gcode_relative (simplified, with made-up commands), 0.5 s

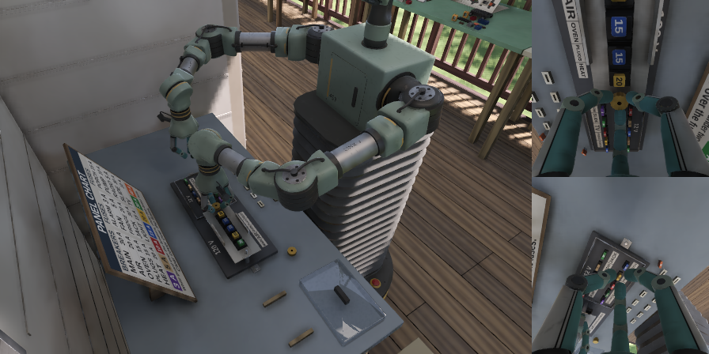R 529 -237 129, 0 0 -100, -100 -7 0, 14, tips 0 -15 147, 13 8 147, -13 7 147. L 527 -20 80, 0 0 -100, 83 56 0, 22, tips 0 18 146, 17 -10 146, -16 -10 146. Base. Camera 726 704 901, -33 -64 -69, -89 46 -1

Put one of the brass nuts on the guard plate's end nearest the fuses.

T1 G91 G1 X0.0 Y0.0 Z0.0 A0.0 B0.0 C0.0 S13.7
T2 G91 G1 X-0.6 Y1.4 Z0.1 A0.0 B0.0 C0.0 S30.3
T2 M100 (thumb) 0.0 12.7 4.1
T2 M100 (index) 14.0 -7.8 5.0
T2 M100 (middle) -14.5 -7.2 5.8
